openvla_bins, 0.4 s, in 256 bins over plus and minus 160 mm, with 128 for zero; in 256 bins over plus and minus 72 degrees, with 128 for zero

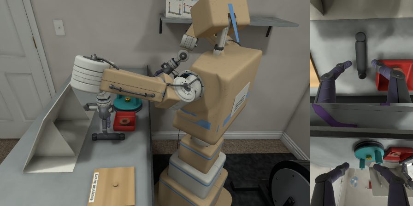R -15 -127 1132, -73 59 34, 4 54 -84, 60, tips 0 -38 146, 0 38 147. L -221 124 885, -4 84 54, -7 -54 84, 49, tips 0 33 146, 0 -32 147. Base. Camera 653, 4 -84 -54

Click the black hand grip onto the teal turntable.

128 128 128 128 128 128 122 128 128 128 128 128 128 127 147 141 128 128 128 48 128 118 128 128 139 128 128 128 128
